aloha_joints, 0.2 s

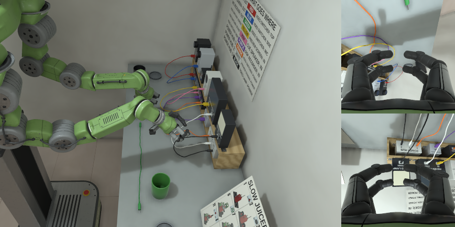R joints -12 -7 62 59 19 -75 -67, 695 -76 237, 76 13 -64, -17 99 0, 20, tips 19 -18 130, 18 18 130, -18 18 131, -18 -18 130. L joints -11 -18 80 41 8 -117 23, 543 241 150, 20 48 -85, -92 38 0, 20, tips 18 18 131, 18 -18 130, -18 -18 131, -18 18 130. Torso joints 806. Base. Camera 501 -859 1070, 11 73 -68, 99 -7 9
[-0.188, -0.315, 1.394, 0.711, 0.142, -2.034, 0.393, 0.16, 0.018, 0.018, 0.131, 0.018, -0.018, 0.130, -0.018, -0.018, 0.131, -0.018, 0.018, 0.130, -0.207, -0.118, 1.074, 1.034, 0.337, -1.311, -1.167, 0.16, 0.019, -0.018, 0.130, 0.018, 0.018, 0.130, -0.018, 0.018, 0.131, -0.018, -0.018, 0.130, 0.806, 0.000, 0.000, 0.000]

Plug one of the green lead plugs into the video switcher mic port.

[-0.247, -0.270, 1.386, 0.610, 0.219, -2.112, 0.652, 0.16, 0.018, 0.018, 0.131, 0.018, -0.018, 0.130, -0.018, -0.017, 0.131, -0.018, 0.017, 0.130, -0.207, -0.118, 1.073, 1.034, 0.336, -1.311, -1.166, 0.16, 0.019, -0.018, 0.130, 0.018, 0.018, 0.130, -0.018, 0.018, 0.130, -0.018, -0.019, 0.130, 0.806, 0.000, 0.000, 0.000]
